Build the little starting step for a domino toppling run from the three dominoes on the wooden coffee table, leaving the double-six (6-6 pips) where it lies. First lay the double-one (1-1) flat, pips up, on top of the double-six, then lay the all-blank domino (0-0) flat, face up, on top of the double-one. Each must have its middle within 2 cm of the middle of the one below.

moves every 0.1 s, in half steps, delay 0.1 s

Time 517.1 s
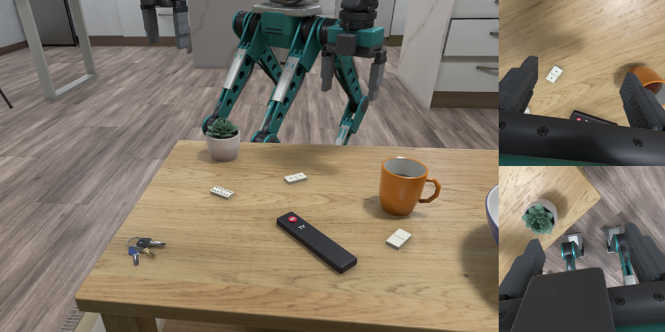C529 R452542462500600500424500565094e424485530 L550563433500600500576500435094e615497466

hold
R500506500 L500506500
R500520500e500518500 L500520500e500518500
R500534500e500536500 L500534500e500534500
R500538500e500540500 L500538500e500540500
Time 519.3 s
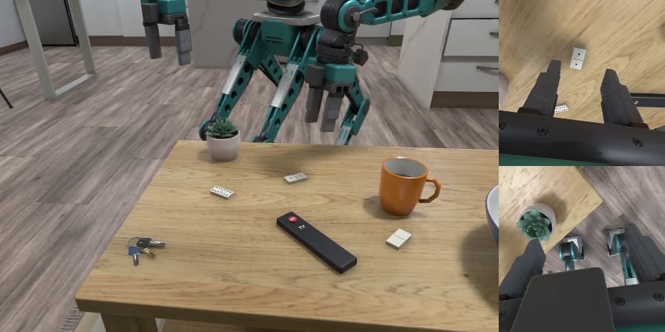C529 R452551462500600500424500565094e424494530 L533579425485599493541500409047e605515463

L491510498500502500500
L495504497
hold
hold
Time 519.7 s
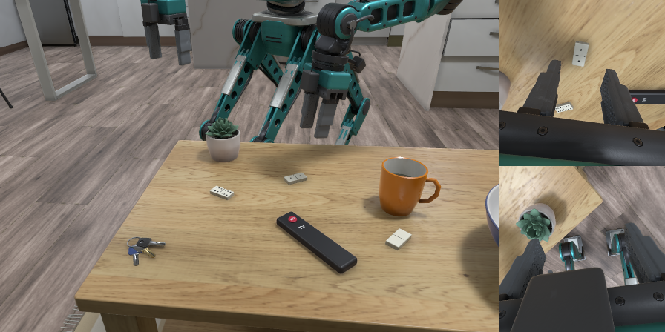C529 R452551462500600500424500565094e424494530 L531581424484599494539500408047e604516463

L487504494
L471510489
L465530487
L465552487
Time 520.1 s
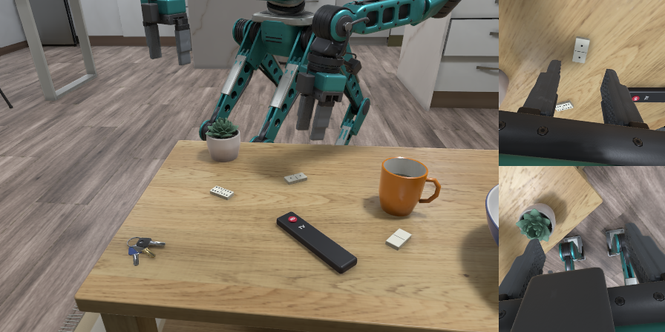C529 R452551462500600500424500565094e424494530 L526584422484599494539500408047e598520462

L478560492
L493558497
L500544500
R500500500 L500530502
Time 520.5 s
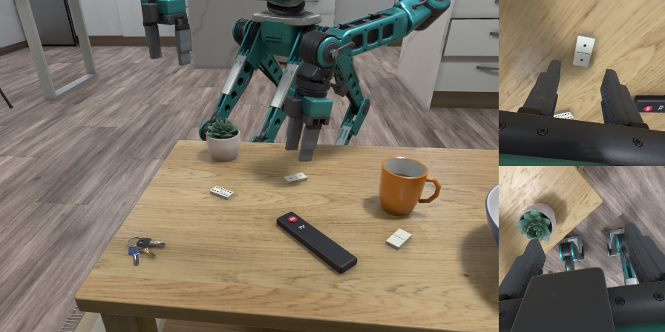C529 R452551462500600500424500565094e424494530 L523595421484599494539500408047e592525464

hold
L500504502
L500500500
hold
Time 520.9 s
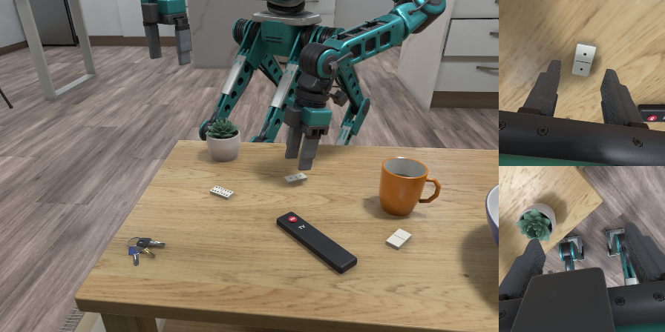C529 R452551462500600500424500565094e424494530 L523598421484599494539500408047e592526464

L500502500
L498514498
L495526497
L497532496
L500532498498502500500
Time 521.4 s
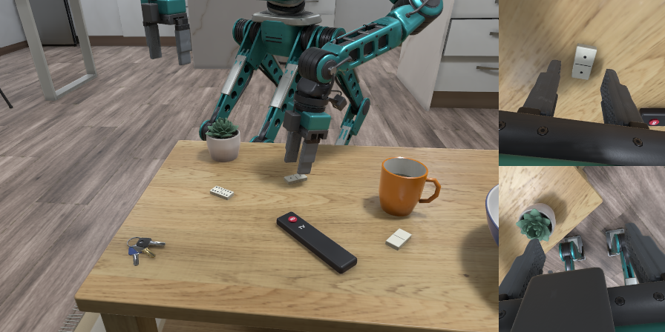C529 R452551462500600500424500565094e424494530 L523603421484599494539500408047e589527465

L498526500
L500518500500500500500
L500508498
L500502500
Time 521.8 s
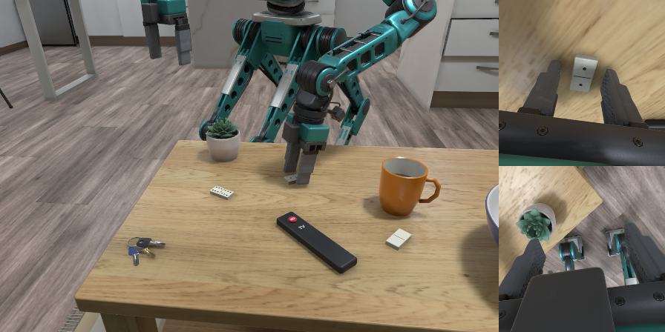C529 R452551462500600500424500565094e424494530 L523607421484598493539500408047e588529465

hold
hold
L500500500500500500460
L500500500500500500460
L500500500500500500460
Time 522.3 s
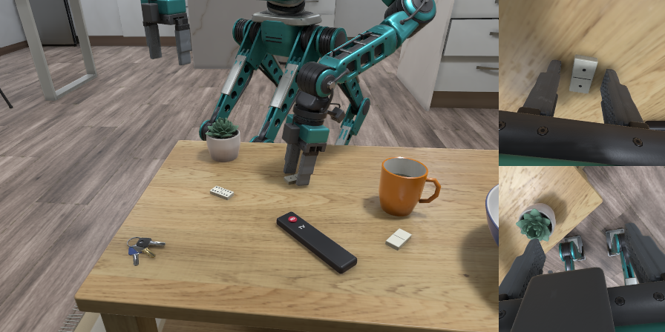C529 R452551462500600500424500565094e424494530 L523607421484598493539500408044e588529465

L500500500500500500461
hold
hold
L500498500
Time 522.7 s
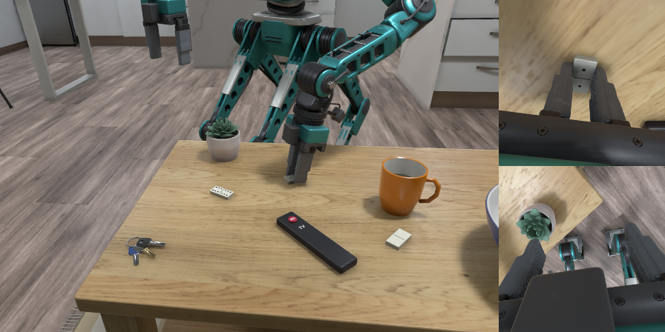C529 R452551462500600500424500565094e424494530 L523607421484598493539500408022e588529465

L500486500
L495472497
L482456489500504500500
L463448479500506500500
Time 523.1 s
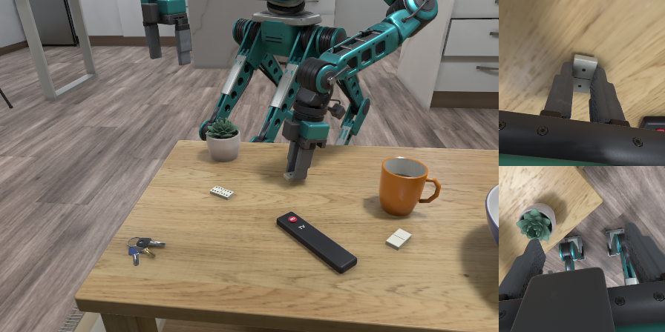C529 R452551462500600500424500565094e424494530 L522603420484598493539500408022e588527464

L443456468500510500500
L425472460500514500500
L416484455500514500500
L415492453500514500500
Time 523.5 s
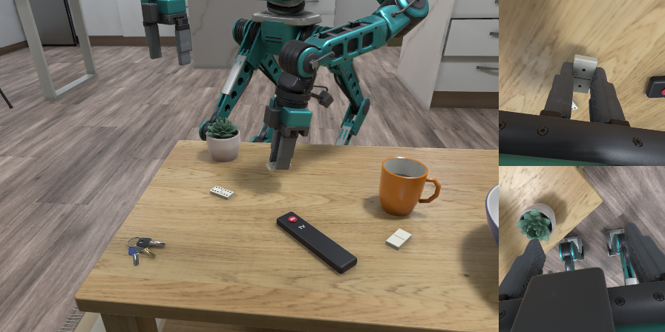C529 R452551462500600500424500565094e424494530 L508594413483598495530500405022e573527457

L420498455500514500500
L422502458498514500500
L434504466498512500500
L450506471500510500500
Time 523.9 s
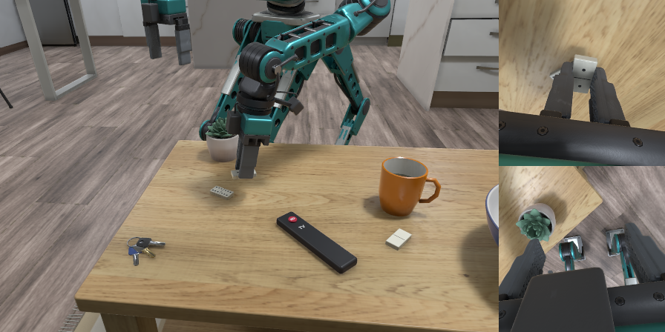C529 R452551462500600500424500565094e424494530 L490594403483598497520500402022e551522452

L465506478
L477504488
L491502494498500500500
hold
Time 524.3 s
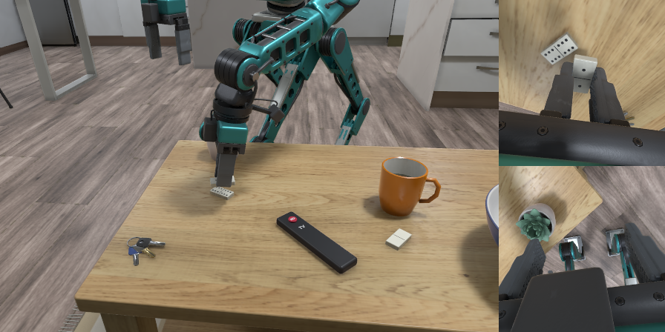C529 R452551462500600500424500565094e424494530 L483595399483599498517501401022e541518451

hold
hold
L499502516500490500500
L497506535500480500500
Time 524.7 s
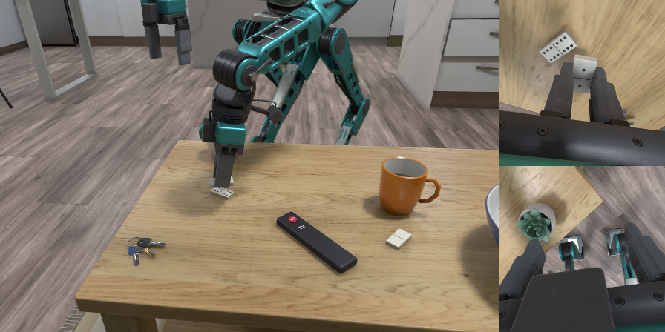C529 R452551462500600500424500565094e424494530 L483595400483598497520500402022e542519452

L498518541500476500500
L499528535500474500500
L498532521500480500500
L499532506500488500500
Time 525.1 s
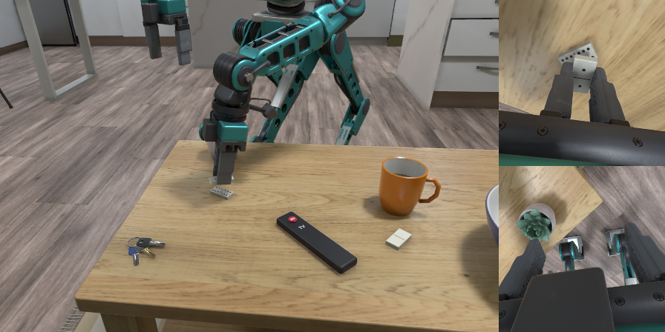C529 R452551462500600500424500565094e424494530 L483601408484598493536500407022e546525456

L500526500
L500516500
L500508500
hold
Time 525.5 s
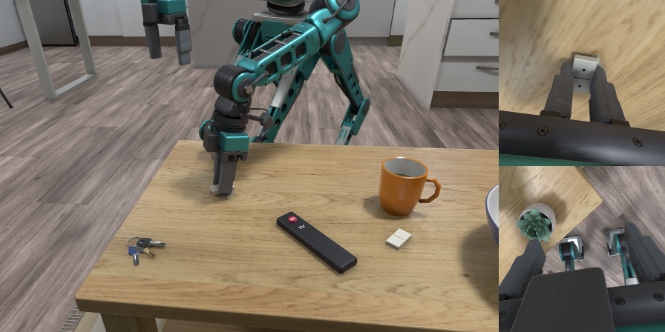C529 R452551462500600500424500565094e424494530 L483605408484598493539500408022e543525457

hold
L500500500500500500522
hold
hold
hold
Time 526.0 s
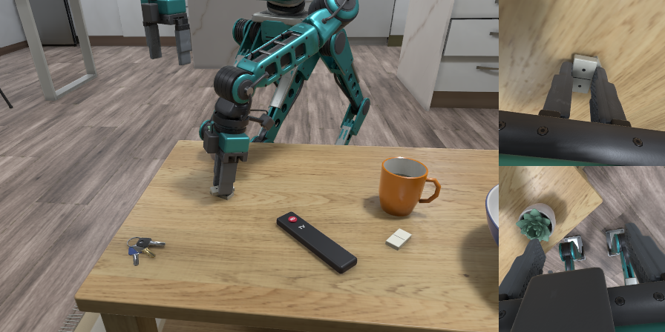C529 R452551462500600500424500565094e424494530 L483605408484598493539500408037e543525457

hold
hold
L500498500
L500486500
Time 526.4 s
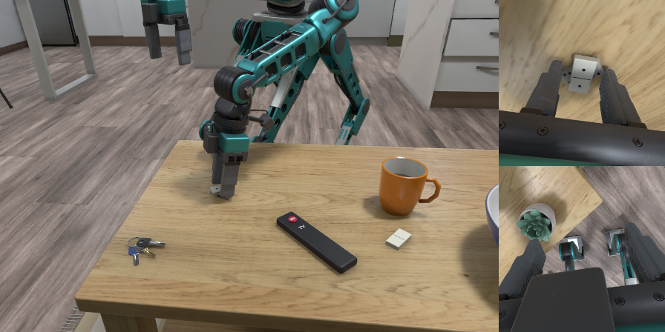C529 R452551462500600500424500565094e424494530 L483604408484598493538500408044e543525457

L500472500502502498500
L502452500504508491500
L506434501507516482500
L514420499510532466500
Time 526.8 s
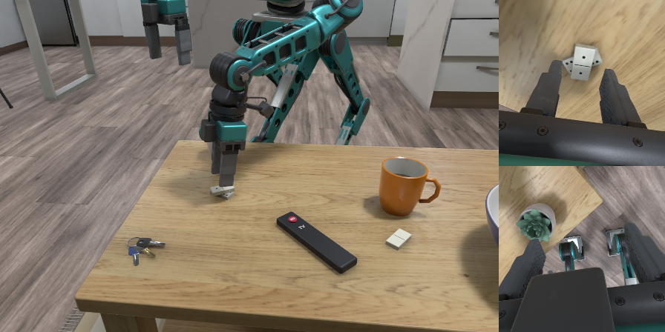C529 R452551462500600500424500565094e424494530 L484593408494600498529500404044e545522454

L524412497511544451500
L533408491507550444500
L544410483505552440500
L557418470498554439500
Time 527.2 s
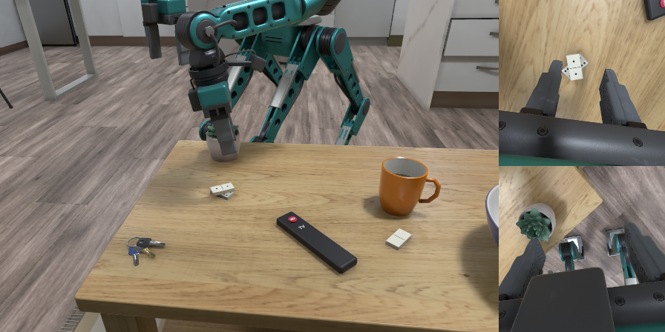C529 R452551462500600500424500565094e424494530 L492573405535594496491499400044e533510449

L572434459490554439500
L584458451484552440500
L587476444479552443500
L585488445475552446500
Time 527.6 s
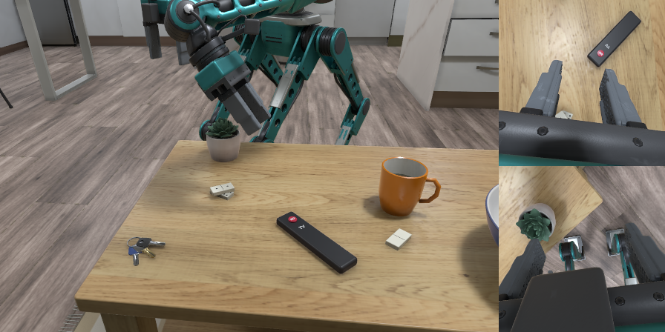C529 R452551462500600500424500565094e424494530 L510564394564568464452499412044e537508446

L575492448472550450500
L561496457472540463500
L546498466479528476500e545500489
L532500477489514488500
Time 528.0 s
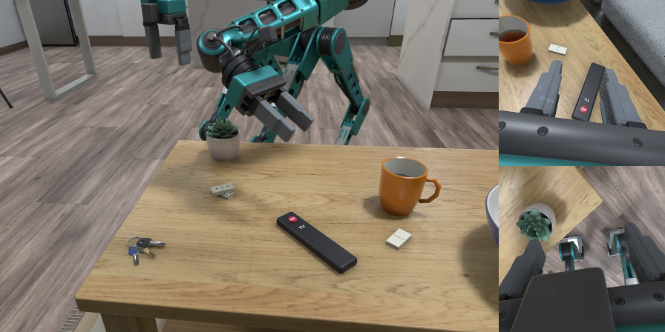C529 R452551462500600500424500565094e424494530 L522564386565544438431500428044e549510443

L522502486
hold
hold
L500500500
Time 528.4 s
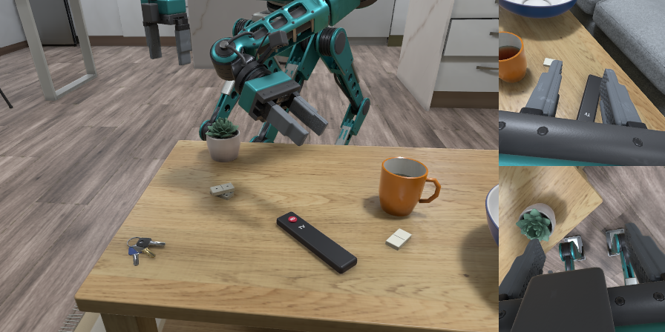C529 R452551462500600500424500565094e424494530 L525564384564542436430500429044e552510443

hold
L502502500
L505512495503504504500
L512524489508508509500
L523540481515510515500
L532554475520514519500
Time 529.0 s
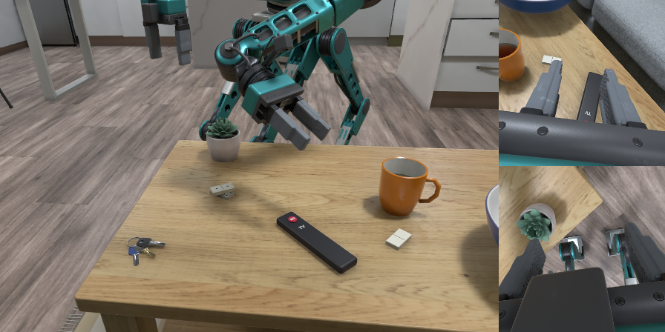C529 R452551462500600500424500565094e424494530 L527569381558550436426500432044e557510442

L539566470522516518500
L544572467522514518500
L544570467524514518500
L541564470523516516500
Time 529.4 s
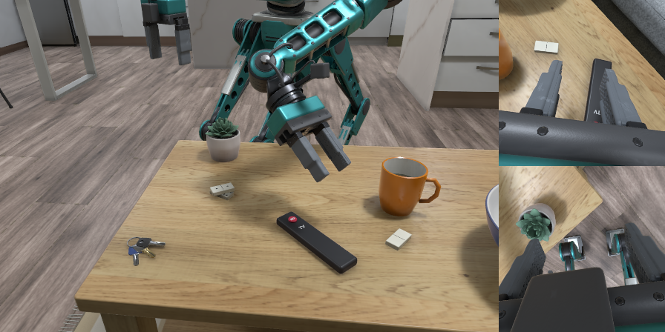C529 R452551462500600500424500565094e424494530 L536582375546566440420500440044e566511443

L535552473519514515500
L528540478514510511500
L519526484509506506500
L513516491
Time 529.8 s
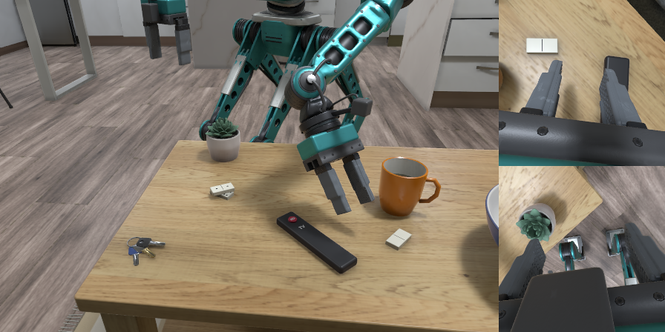C529 R452551462500600500424500565094e424494530 L543593370534577446415500447044e568511443

L507508496
hold
hold
hold
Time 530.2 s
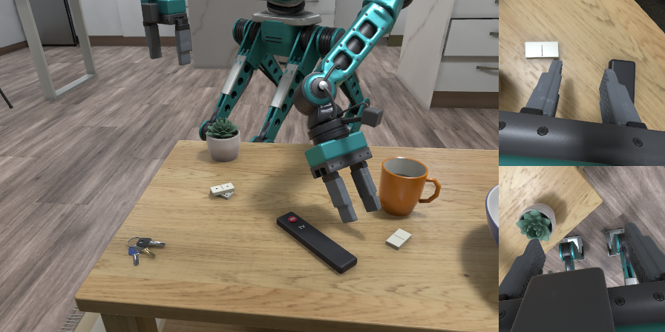C529 R452551462500600500424500565094e424494530 L544594369533578446415500448044e568512443

L515500493
L532502486
L545510479
L547518479
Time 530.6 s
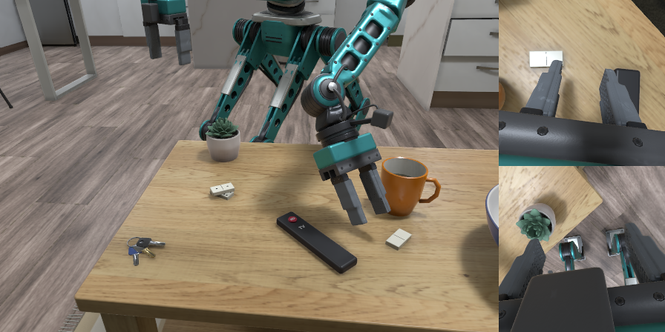C529 R452551462500600500424500565094e424494530 L550595366533578446415500448044e570512444

L535526483
L518528490
L507528496
L506524499
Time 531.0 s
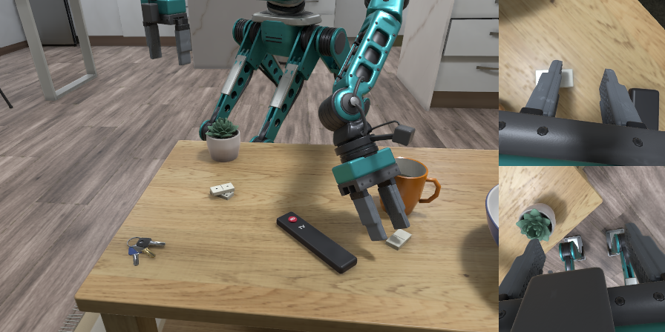C529 R452551462500600500424500565094e424494530 L556601364533578446415500447044e565515445

L502518500
L500512500
L493506505
L486504513
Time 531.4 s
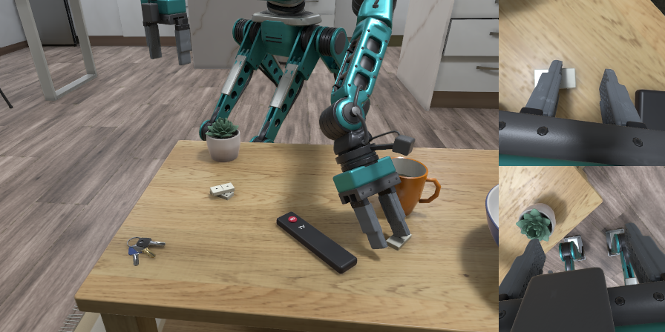C529 R452551462500600500424500565094e424494530 L555604364533577446415500447044e561516446

L480504520
L475504527
L468504535
L461504538
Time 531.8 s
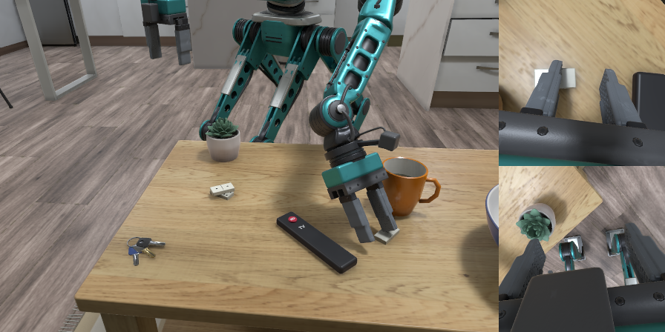C529 R452551462500600500424500565094e424494530 L549604370533577446415500448044e565516446

L457504543
L456504545e504498499
L457504543
L463504538
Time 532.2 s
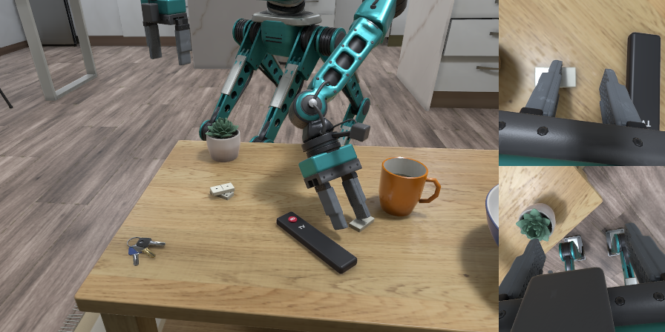C529 R452551462500600500424500565094e424494530 L540604379533577446415500448044e566516446

L468504533
L475504527
L481504520
L489502514
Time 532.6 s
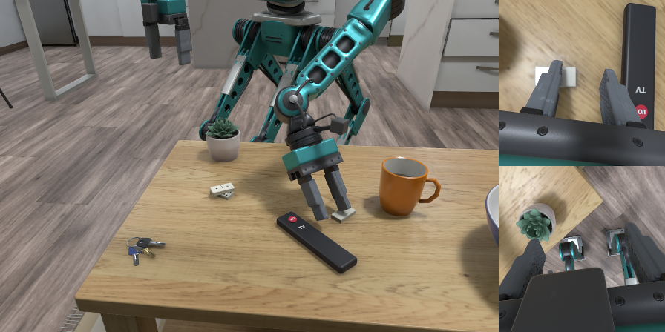C529 R452551462500600500424500565094e424494530 L535604384533577446415500448044e565517447

L494494509
L501484504502498502500
L504470501509490506500
L509464504519482513500
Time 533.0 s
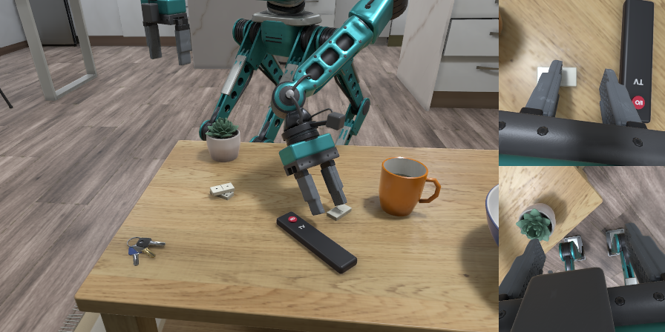C529 R452551462500600500424500565094e424494530 L535599385533581452418500443044e568515446

L518474509524476520500
L525490513525474522500
L522500510517484513500
L515502505
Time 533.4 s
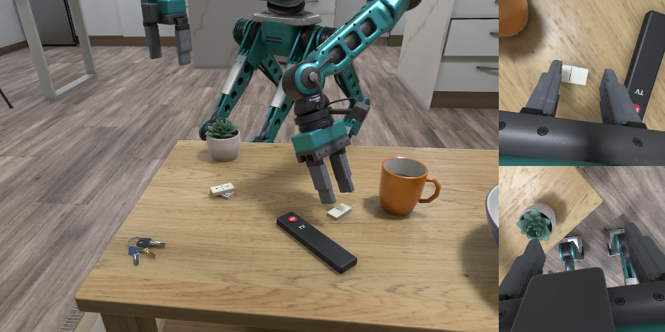C529 R452551462500600500424500565094e424494530 L539597387529590468426500432044e574511444

hold
L504500501
L500500500500500500500
hold
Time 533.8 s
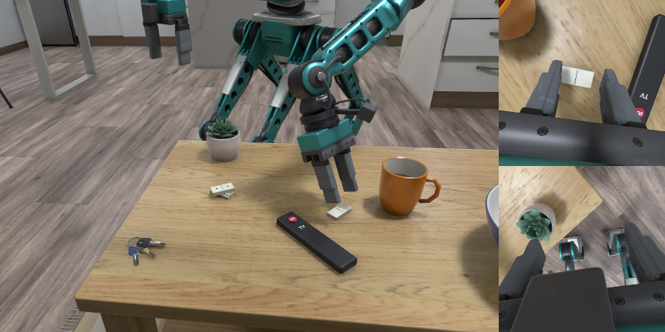C529 R452551462500600500424500565094e424494530 L540597387529591469427500432044e575511444

L500502500500500500524
L502506502
L503512504500502500500
L501520504500504500500
L503526504500506500500
